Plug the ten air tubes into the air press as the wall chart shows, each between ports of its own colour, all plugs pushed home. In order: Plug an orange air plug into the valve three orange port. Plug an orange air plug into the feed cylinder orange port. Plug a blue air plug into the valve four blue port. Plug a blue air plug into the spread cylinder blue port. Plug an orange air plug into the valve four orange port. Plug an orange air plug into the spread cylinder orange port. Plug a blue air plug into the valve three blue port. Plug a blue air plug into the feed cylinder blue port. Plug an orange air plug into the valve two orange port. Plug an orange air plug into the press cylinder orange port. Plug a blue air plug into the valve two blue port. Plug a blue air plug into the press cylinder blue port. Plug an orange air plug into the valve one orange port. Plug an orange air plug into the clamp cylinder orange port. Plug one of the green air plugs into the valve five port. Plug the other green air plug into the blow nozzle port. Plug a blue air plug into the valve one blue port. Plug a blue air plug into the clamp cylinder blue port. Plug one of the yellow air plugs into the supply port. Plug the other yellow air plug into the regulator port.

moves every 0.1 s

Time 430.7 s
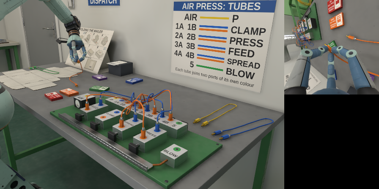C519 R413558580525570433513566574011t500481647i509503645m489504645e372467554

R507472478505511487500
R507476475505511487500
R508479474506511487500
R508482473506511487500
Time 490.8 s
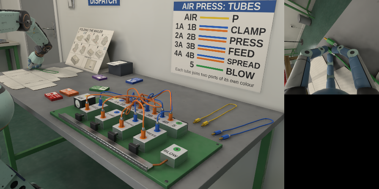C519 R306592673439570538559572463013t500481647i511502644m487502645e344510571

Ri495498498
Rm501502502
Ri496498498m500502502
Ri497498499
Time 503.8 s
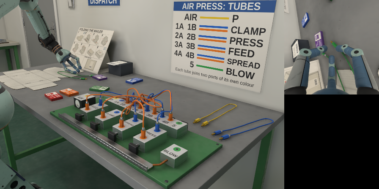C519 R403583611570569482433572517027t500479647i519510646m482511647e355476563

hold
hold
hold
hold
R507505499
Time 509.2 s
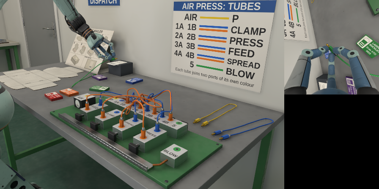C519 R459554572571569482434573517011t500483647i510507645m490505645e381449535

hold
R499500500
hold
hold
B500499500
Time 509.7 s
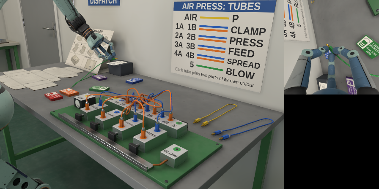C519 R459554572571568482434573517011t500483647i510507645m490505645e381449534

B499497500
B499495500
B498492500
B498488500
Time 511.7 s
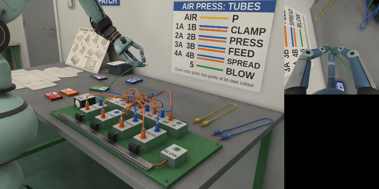C519 R499554533571568482434573517011t500483647i510507645m490505645e419449497

B493461500
B492462500
B492462500
B492462500
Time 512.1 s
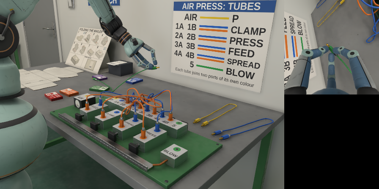C519 R511554521571568482434573517011t500483647i510507645m490505645e432449484

B493463500
B493465500
B493466500
B494467501
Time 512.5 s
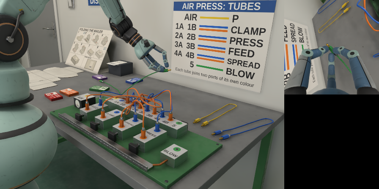C519 R523554510571568482434573517011t500483647i510507645m490505645e443449473

B494469501
B494472500
B495473500
B495476500
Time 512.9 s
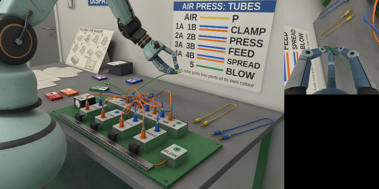C519 R532554501571568482434573517011t500483647i510507645m490505645e453449464

B495478500
B496480500
B497483500
B497486500
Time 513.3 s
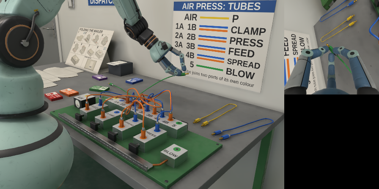C519 R538554495571568482434573517011t500483647i510507645m490505645e459449458

B498489500
B499492500
B499495500
hold
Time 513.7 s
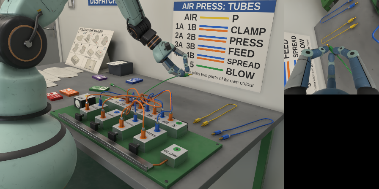C519 R541554493571568482434573517011t500483647i510507645m490505645e462449455

hold
hold
hold
hold
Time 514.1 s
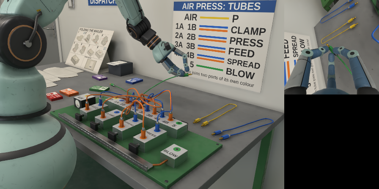C519 R540554493571568482434573517011t500483647i510507645m490505645e462449455

R500491500499498499500
R500483500497495498500
R499484500494491497500
R499489499491488496500
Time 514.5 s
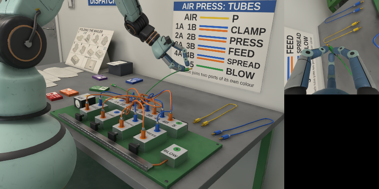C519 R540548493575565485435576505011t500483647i510507645m490505645e460446453

R500491498488487495500
R501492496487488496500
R501495494487488496500
R501497492487488496500
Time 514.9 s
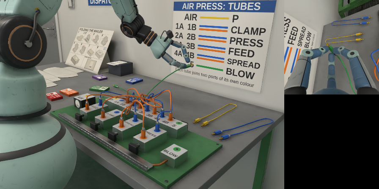C519 R541545491581557488442578478011t500483647i510507645m490505645e459444452

R502498491487488496500
R502498491487488497500
R501499491487489497500
R501499492487489497500
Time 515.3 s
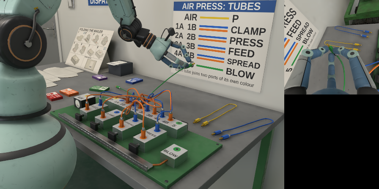C519 R541545487586551492452574453011t500483647i509507645m490505645e459443450

R501500492486488497500
R501500491487488497500
R501500491487488497500
R502500491487489497500
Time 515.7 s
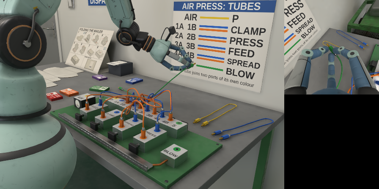C519 R542544484589546498466564431011t500483647i509507645m490505645e459442449

R502500492486488496500
R501500492486488496500
R501500491487488497500
R501500491487488497500
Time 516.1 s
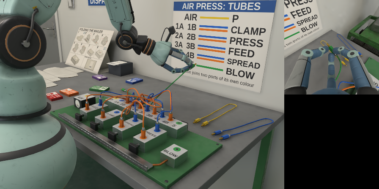C519 R543544480591541506484549414011t500483647i509507645m489505645e461441447

R501500491487488497500
R501500491487489497500
R501500491487488497500
R501500491487488497500
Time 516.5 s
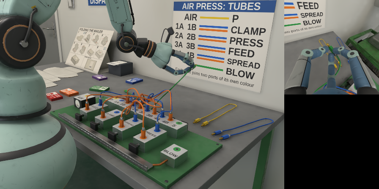C519 R543544476591539514502531405011t500483647i509507645m489505645e462440444

R500500490487488496500
R500500490488488496500
R500500491488487496500
R500500490487487496500
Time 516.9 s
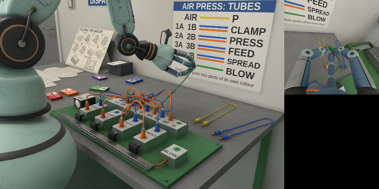C519 R543544472590537524522511403011t500483647i509507645m490505645e464439440

R499500490488487496500
R499500490488487496500
R499500490488487496500
R499501489488487496500
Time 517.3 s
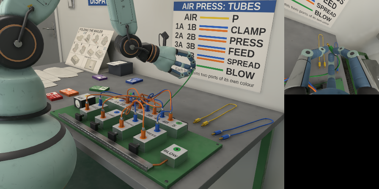C519 R543544468586537535541491409011t500483647i509507645m490505645e467438435

R499500489489487495500
R499500490489487495500
R499500490489487495500
R498500489490486494500
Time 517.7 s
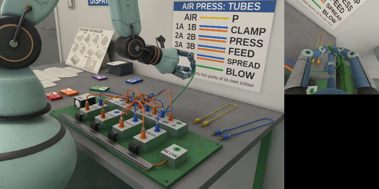C519 R542544464581537545556472422011t500483647i509507645m490504645e470437430

R497500488490486494500
R498500489491486494500
R498500489491486494500
R498500489491486493500
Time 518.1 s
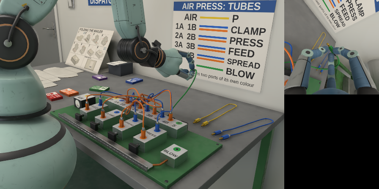C519 R541544459574537556567456441011t500483647i509507645m490504645e473437423

R497500489492486493500
R497500489492486493500
R497500489492485492500
R497500489493485492500
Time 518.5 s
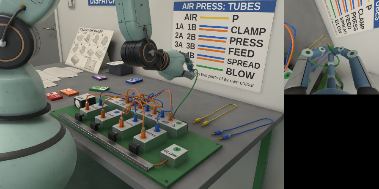C519 R539544454565536567572441463011t500483647i509507645m490504645e477437416

R497500489493485492500
R497500489494486491500
R497500489494486491500
R497501490494485491500
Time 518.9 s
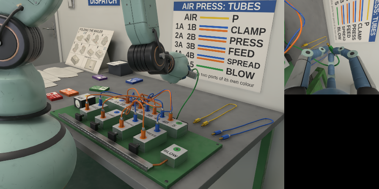C519 R537544450554536577569429485011t500483647i509507645m489504645e480438409

R497501490495485491500
R498501490495485491500
R498502491495485491500
R497503491495485491500
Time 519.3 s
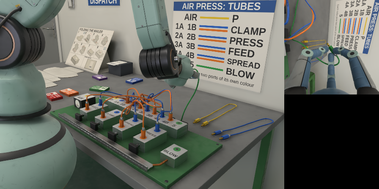C519 R535545446540536585559419506011t500483647i509507645m489504645e484441403

R497503491496485491500
R498503491496485490500
R498503492496485490500
R498504493496485491500
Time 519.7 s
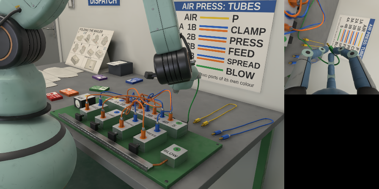C519 R534547442525536590543413524011t500483647i509507645m489504645e487443398

R499505493496485491500
R499505493496485491500
R499506494496485491500
R499506495497485492500
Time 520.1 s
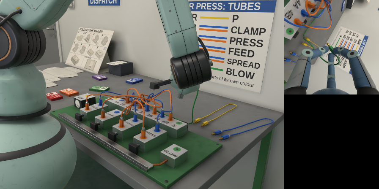C519 R533549439509540591523410537011t500483647i509507645m489504645e490447395

R499506495497485492500
R500506496497485491500
R500507496497484492500
R499508497496484492500
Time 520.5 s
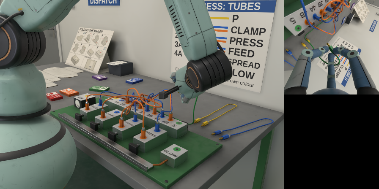C519 R532552437492544589502410544011t500483647i509507645m489504645e494450394

R499507497496484492500
R500507498497484492500
R501508498497484493500
R500508499497484493500
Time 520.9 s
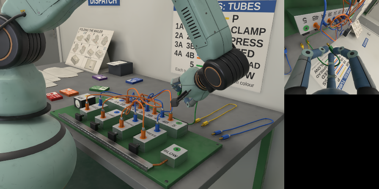C519 R532556436476550583480414547011t500483647i509507645m489504645e497454396

R500508499497484493500
R500509500497484493500
R500512500498485495500
R501515500498488497500
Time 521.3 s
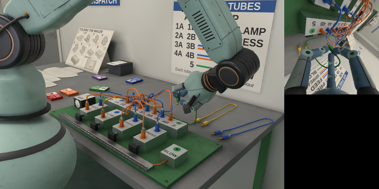C519 R531561436462556574462418543011t500483647i509507645m489504645e500458398

R501520500499493499500
R500521500500497502500
R499514500
hold
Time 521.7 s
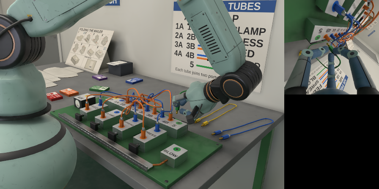C519 R531568435458556572461418541011t500483647i509507645m489504645e504465399

R500500500
hold
hold
R501504499501500499500
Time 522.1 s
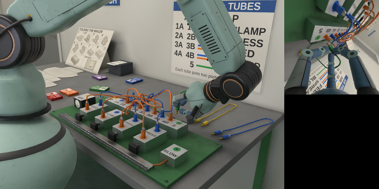C519 R531568435458556572461418541011t500483647i509507645m489504645e504465399

R502508499502500498500
R503509499502501498500
R503509498502501497500
R503509498502500497500
